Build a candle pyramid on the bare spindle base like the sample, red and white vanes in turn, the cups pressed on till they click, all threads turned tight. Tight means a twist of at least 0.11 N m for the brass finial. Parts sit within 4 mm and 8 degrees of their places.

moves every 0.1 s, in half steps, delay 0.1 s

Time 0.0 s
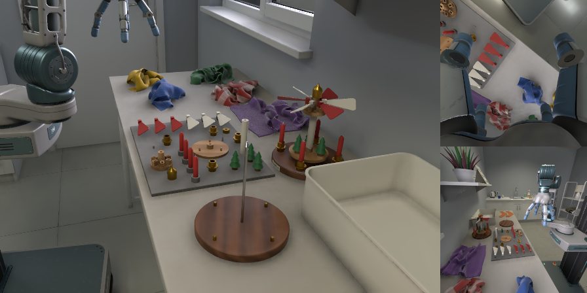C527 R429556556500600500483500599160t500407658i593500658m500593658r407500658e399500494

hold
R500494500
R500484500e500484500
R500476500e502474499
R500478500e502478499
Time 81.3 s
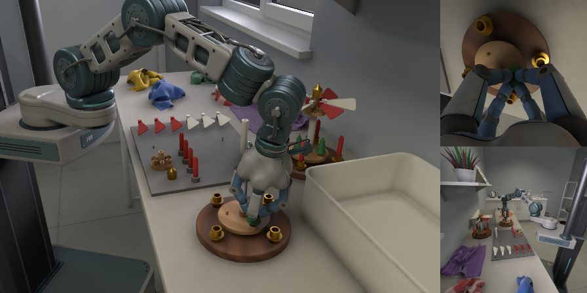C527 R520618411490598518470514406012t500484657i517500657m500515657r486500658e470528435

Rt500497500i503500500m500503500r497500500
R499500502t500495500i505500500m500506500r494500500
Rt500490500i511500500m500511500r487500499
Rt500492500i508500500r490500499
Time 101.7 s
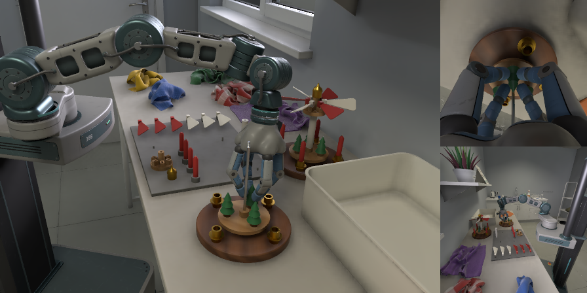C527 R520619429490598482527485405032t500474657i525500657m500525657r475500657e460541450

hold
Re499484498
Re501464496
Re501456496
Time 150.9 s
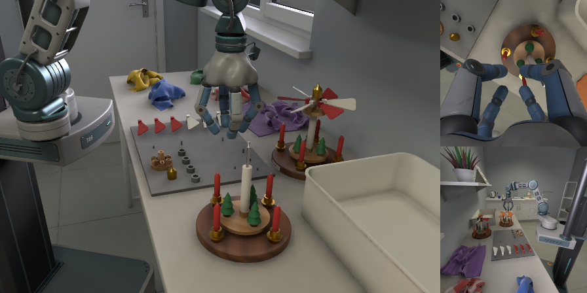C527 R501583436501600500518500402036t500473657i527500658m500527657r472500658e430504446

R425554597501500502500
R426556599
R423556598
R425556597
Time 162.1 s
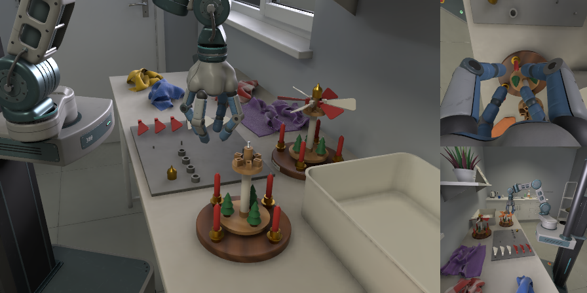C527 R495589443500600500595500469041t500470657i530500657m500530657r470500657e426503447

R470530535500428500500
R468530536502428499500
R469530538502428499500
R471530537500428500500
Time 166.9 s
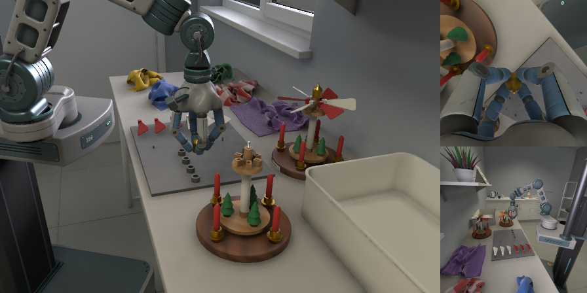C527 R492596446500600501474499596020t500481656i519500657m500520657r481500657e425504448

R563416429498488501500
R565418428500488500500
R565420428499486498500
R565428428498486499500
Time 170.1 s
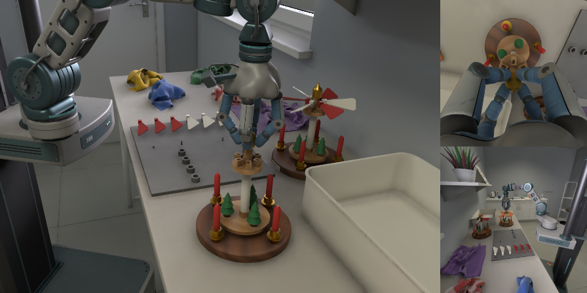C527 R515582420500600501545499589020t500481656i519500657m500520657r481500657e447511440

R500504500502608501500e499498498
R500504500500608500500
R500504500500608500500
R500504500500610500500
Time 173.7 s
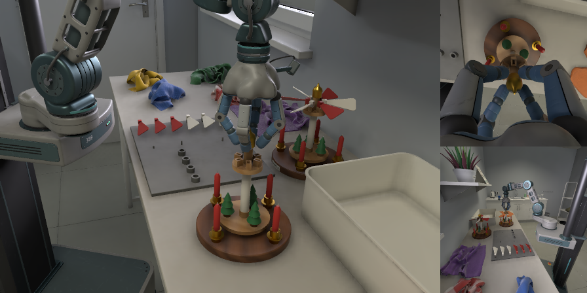C527 R515583420501600499480499402029t500476657i524500657m500524657r476500657e448506447

R499500498500396500500
R501500502500394500500
R500500500500394500500r499500501
R499500498500396500500
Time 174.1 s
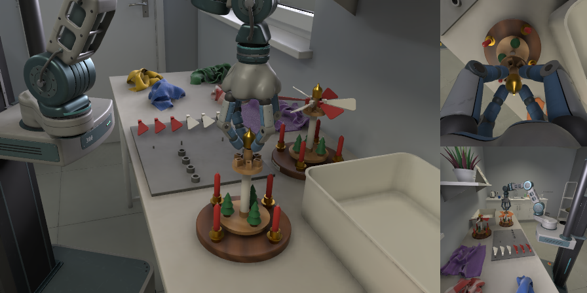C527 R515583420502600500563499423030t500475658i525500658m500525657r475500657e447507444

R500500500501394502500
R500500500501394502500e500512485
R502500499500394500500
R499500498500396500500
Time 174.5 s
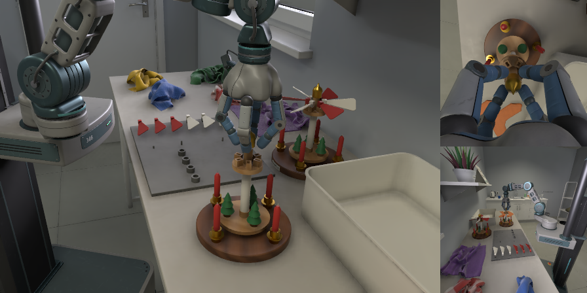C527 R515582420501600501598500481030t500475658i525500658m500525657r474500658e447509442

R502500499500396500500
R501500502500394500500
R499500498500394500500
R500500500500394500500
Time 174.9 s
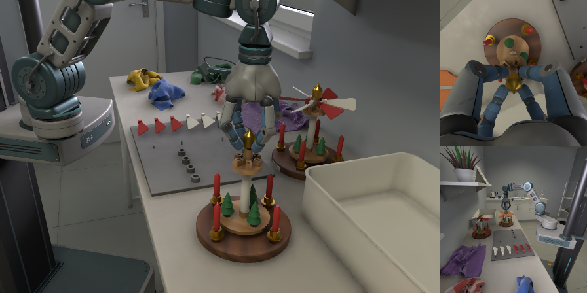C527 R515582420500600501576499565030t500475658i525500658m500525657r474500658e447511440

R500500500500396500500e498512492
R500500500500396500500
R500500500500394500500
R502500501500394500500
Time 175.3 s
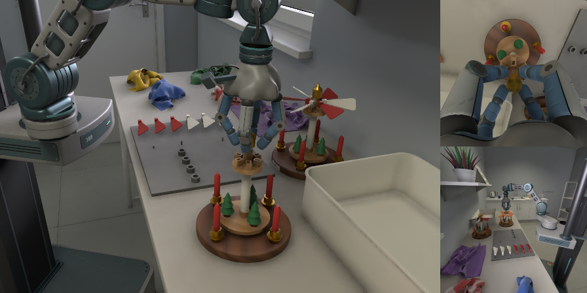C527 R515583420499600501508499600030t500475658i525500658m500525657r474500658e447513439

R501500502500394500500
R498500501500394500500
R500500500500396500500
R501500502500402500500e498508501
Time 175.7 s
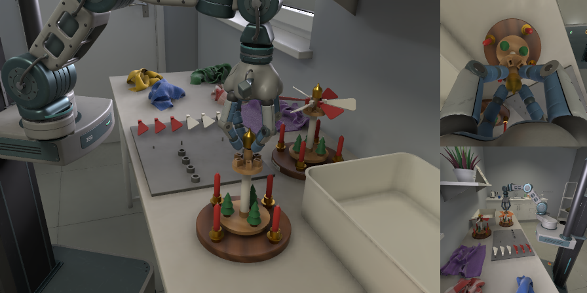C527 R515583420498600500442499582030t500475658i525500658m500525657r474500658e447513439

R500500500500438500500
hold
hold
hold
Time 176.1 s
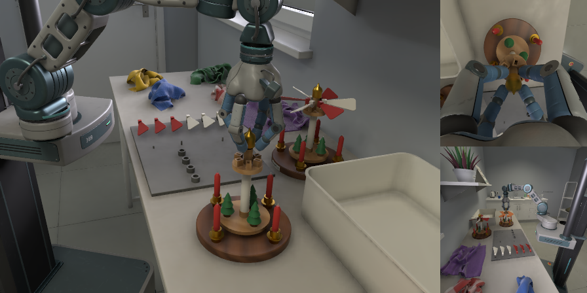C527 R516583420498600500416499555030t500475658i525500658m500525657r474500658e447514439

R500500500500502500500t500505500i494500500m500495500r506500500
R500500500500506500500
R500500500500508500500t500506500i494500500m500495500r506500500
R500500500499512498500i494500500m500499500r506500500
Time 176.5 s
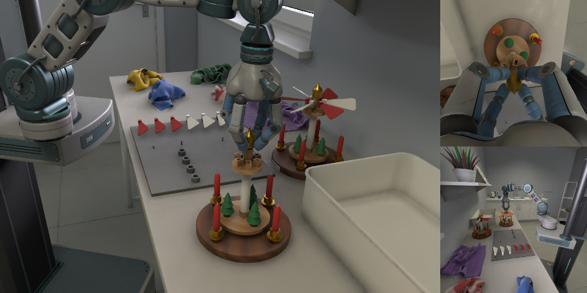C527 R516583420498600500419499558023t500480658i521500658m500521658r479500658e447514439

R500500500500522500500t500503498i495500497m500495498r505500497
R500500500500538500500t500507496i488500494m500488495r512500494
R500500500500568500500t500512494i482500490m500482491r518500490
R498498501500592500500t500512494i481500490m500481490r519500490
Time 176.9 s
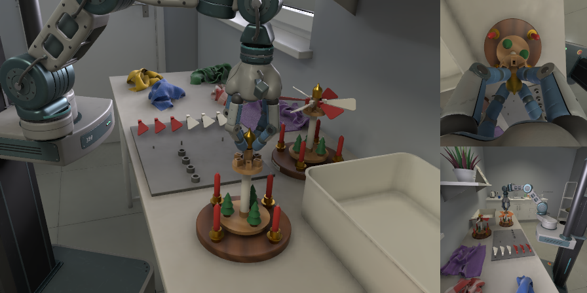C527 R516583420498600500434499575021t500481657i520500658m500520658r480500658e447514439

R500498500500604500500r518500490
R500498500500606500500
R500498500500606500500
R500498500500606500500e498498499
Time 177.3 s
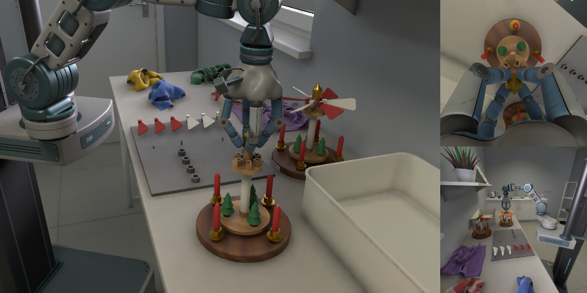C527 R515583420499600501514499599020t500481657i519500658m500520657r481500657e447512439

R500498500500606500500
R500498500500604500500
R500498500500604500500
R500498500500606500500
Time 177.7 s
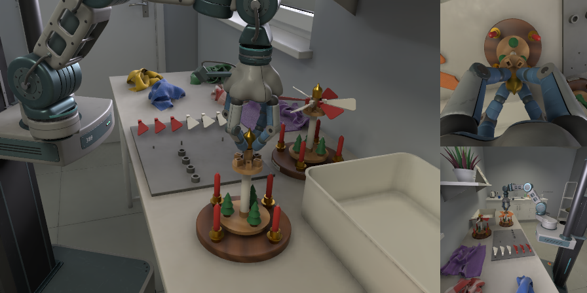C527 R515583420500600501574499567020t500481657i519500658m500520657r481500657e447511440

R500498500500606500500
R500498500500606500500
R500498500500606500500
R500498500500606500500e497496505
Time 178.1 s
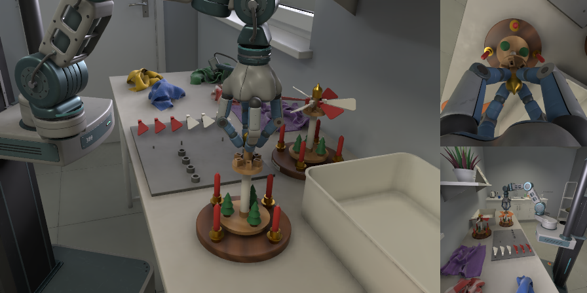C527 R515583420501600501599499485020t500481657i519500658m500520657r481500657e447509442

R500498500500606500500
R500498500500606500500
R500498500500606500500
R500498500500604500500
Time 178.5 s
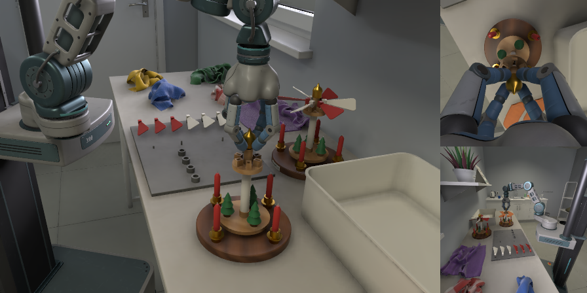C527 R515583420501600500558499419020t500481657i519500658m500520657r481500657e447507443

R500498500500604500500
R500498500500606500500e502496506
R500498500500606500500
R500498500500606500500
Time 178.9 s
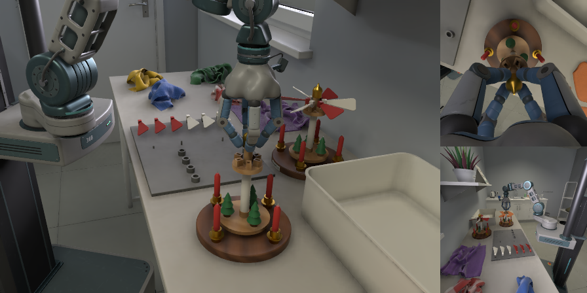C527 R515583420501600499493500400020t500481657i519500658m500520657r481500657e447507445

R500498500500606500500
R500498500500604500500
R500498500500604500500
R500498500498606501500e506500507
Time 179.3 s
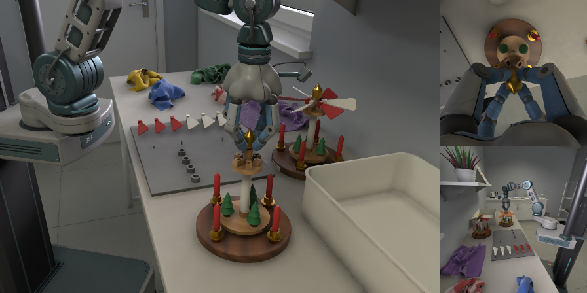C527 R516583420500600499424500435019t500481657i519500658m500520657r481500657e449506447

R500498500498606501500
R500498500500598500500
R500498500500562500500
R500498500500522500500
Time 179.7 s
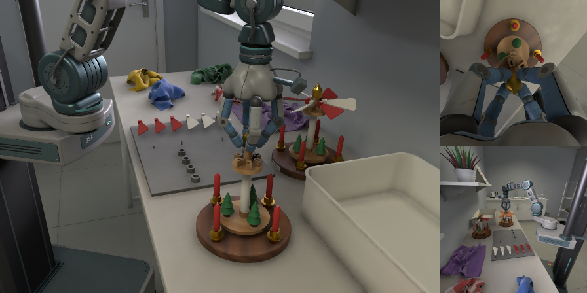C527 R516583420499600499400499505019t500481657i519500658m500520657r481500657e451506449

hold
hold
hold
hold
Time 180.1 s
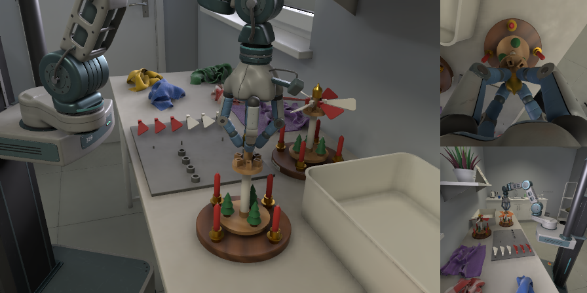C527 R516583420499600499400499506019t500481657i519500658m500520657r481500657e451506449

R498498501
R498496501
hold
hold
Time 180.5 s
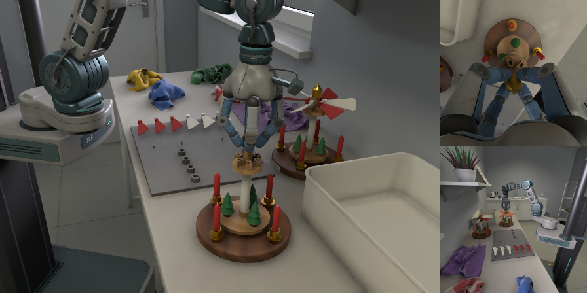C527 R516583420499600499400499506019t500481657i519500658m500520657r481500657e450506449

R498496501500496500500t500505498i490500496m500491496r509500496
R498496501500490500500t500499500i499500500m500499500r499500500
R498496501500476500500t500498500i502500500m500502500r498500500
R498498501500456500500t500496500i504500500m500504500r496500500
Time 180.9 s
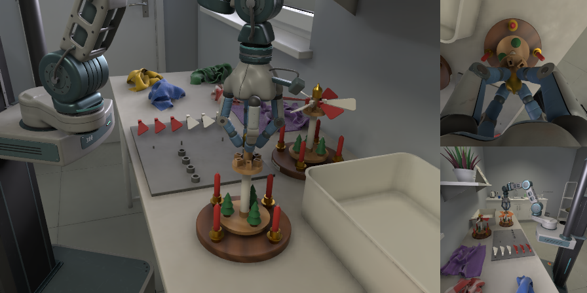C527 R515583420499600499400499500022t500479658i520500658m500521658r479500658e450506449

R500500500500430500500m500504499
R500500500500408500500m500502500
R500500500500398500500i502500500m500501500
R498500501500394500500t500499500r499500500
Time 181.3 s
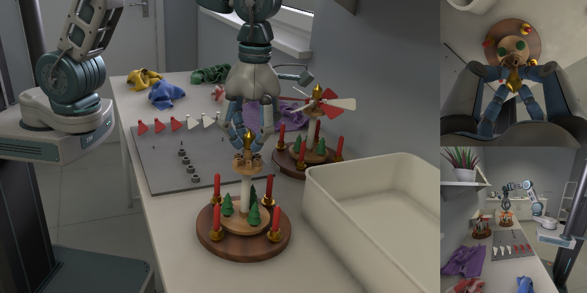C527 R515583420500600498416499446029t500476657i524500658m500524657r476500658e449506448

R500500500500394500500i501500499m500501500e490504486
R500500500500394500500
R499500498500394500500
R501500502500394500500
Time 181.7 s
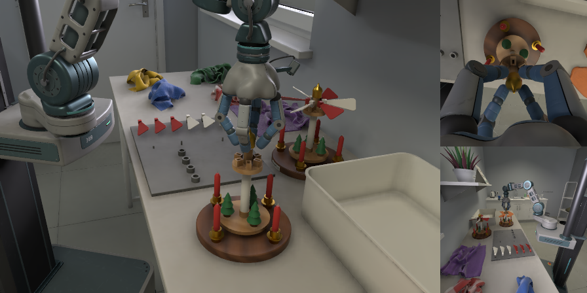C527 R515583420501600499489499401031t500475657i525500657m500525657r475500658e447506445

R500500500500396500500
R500500500501394502500
R499500498501394502500
R500500500500394500500e496510485
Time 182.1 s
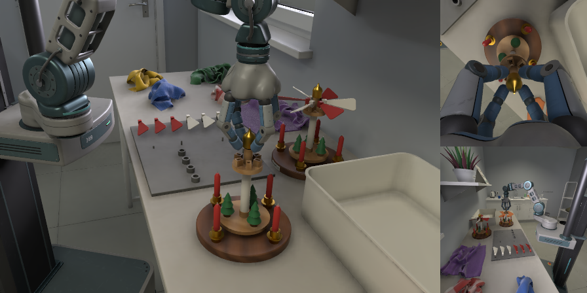C527 R515583420501600500556499417031t500475657i525500657m500525657r475500658e447507444

R498500501500396500500
R499498498500396500500
R502500499500394500500
R500502500500394500500
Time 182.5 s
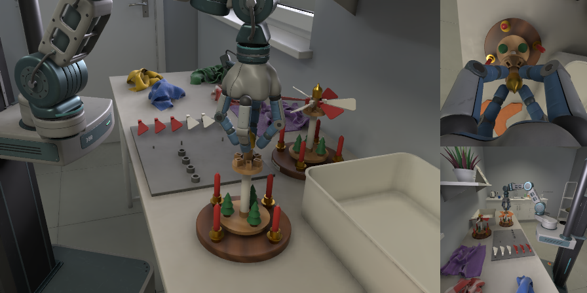C527 R515582420501600501598499481031t500475657i525500657m500525657r475500658e446509442

R500500500500396500500
R500498500500396500500
R501500502501394502500
R500500500500394500500e502514491
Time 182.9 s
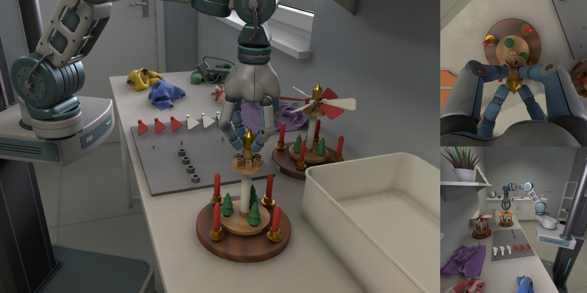C527 R515582420500600502576499564031t500475657i525500657m500525657r475500658e447510440

R500500500500394500500
R500500500500394500500
R502500501500396500500
R500500500500396500500
